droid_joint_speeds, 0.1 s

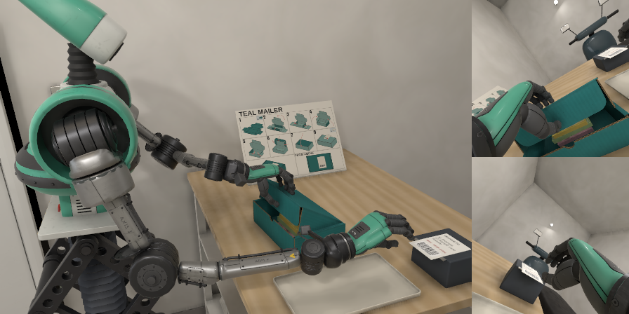R joints 16 11 9 79 -61 11 69, 661 -333 127, 87 -1 -50, 50 0 87, 18, tips 15 31 125, 21 63 125, 4 63 126, -12 64 122, -28 66 110. L joints 43 15 -72 106 -21 -86 81, 498 -53 133, 49 -4 -87, -87 -12 -49, 40, tips 16 -18 124, 21 -72 125, 4 -74 125, -12 -73 121, -27 -69 109. Torso joints 317. Base. Camera 117 -972 624, 24 91 -35, 96 -28 -5

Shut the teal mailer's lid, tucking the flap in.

[0.01, 0.00, 0.00, -0.02, 0.00, 0.01, -0.01, 0.82, 0.000, 0.000, 0.000, 0.000, 0.000, 0.000, 0.000, 0.000, 0.000, 0.000, 0.000, 0.000, 0.000, 0.000, 0.000, 0.01, 0.00, -0.02, -0.01, -0.04, 0.00, 0.00, 0.73, 0.004, 0.009, 0.000, 0.000, 0.000, 0.000, 0.000, 0.000, 0.000, 0.000, 0.000, 0.000, 0.000, 0.000, 0.000, 0.000, 0.000, 0.000, 0.00]
